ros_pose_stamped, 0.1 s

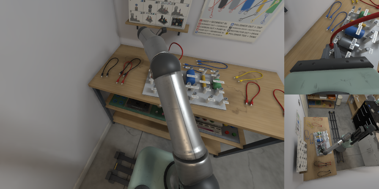R 705 231 975, 43 -60 -67, -81 -59 1, 14. Base. Camera 2 174 1423, 56 19 -80, 32 -95 0
pose: {position: {x: 0.7055, y: 0.2306, z: 0.9753}, orientation: {x: 0.816, y: -0.410, z: 0.360, w: 0.189}}
gripper: {position: 0.0137}
base: {forward: 0.0000, left: 0.0000, turn_left: 0.000}

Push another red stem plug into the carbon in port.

pose: {position: {x: 0.7180, y: 0.2245, z: 0.9494}, orientation: {x: 0.802, y: -0.415, z: 0.380, w: 0.199}}
gripper: {position: 0.0000}
base: {forward: 0.0001, left: 0.0000, turn_left: 0.000}
